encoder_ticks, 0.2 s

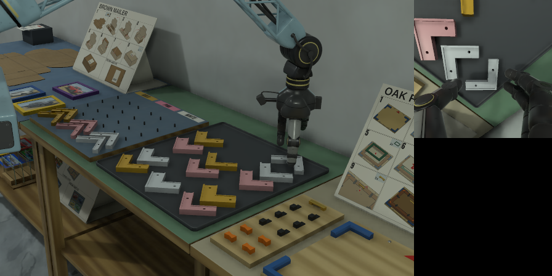R joints 1 58 0 76 2 46 -62, 868 -9 59, 0 3 -100, 50 86 3, 88, tips 0 -57 176, 30 55 178, 0 55 178, -30 125 157. Torso joints 562. Base. Camera 117 -1204 693, 36 85 -40, 92 -39 1
2065,2712,2053,2913,2072,2567,1338,88,0,-57,176,30,55,178,0,55,178,-30,125,157,562,0,0,2048

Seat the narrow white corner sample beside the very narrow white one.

2073,2724,2052,2889,2070,2572,1332,89,0,-57,176,30,55,178,0,56,178,-30,124,157,562,0,0,2048
